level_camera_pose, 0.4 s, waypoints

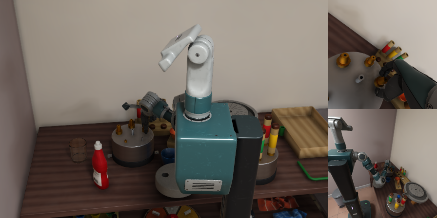R -75 1060 1616, 0 100 0, -9 1 100, 40, tips 15 19 124, 24 73 125, 6 74 125, -10 42 60, -22 40 55. Base. Camera 2010, 0 51 86, 100 -1 0
R481765654500600500491501600040t500500500i500500500m500500500r500500500l500500500 B500500500

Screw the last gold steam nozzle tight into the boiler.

R481765654500600500418500557039t501500500r500497504l501499504
